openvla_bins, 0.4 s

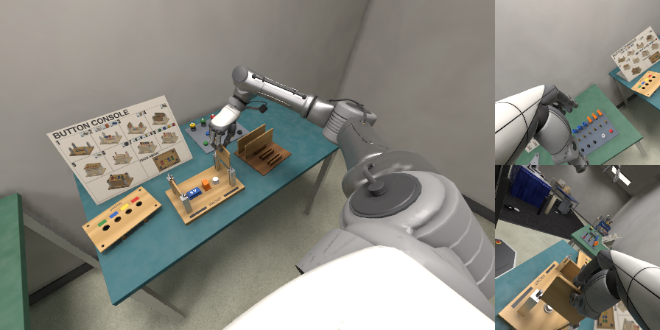R -92 -67 767, -15 72 67, -71 39 -58, 1, tips 18 44 131, 24 62 134, 5 61 133, -11 43 71. L -610 207 -12, 0 68 73, 62 58 -54, 104, tips 9 10 133, 25 -112 135, 7 -113 135, -11 -113 131. Base. Head -38 47. Camera 1513, 0 -68 -73

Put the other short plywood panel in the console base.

129 133 131 128 128 128 0 128 128 128 128 128 128 128 128 128 128 128 128 128 128 128 128 128 128 255 128 128 128 128 128 128 128 128 128 128 128 128 128 128 128 128 128
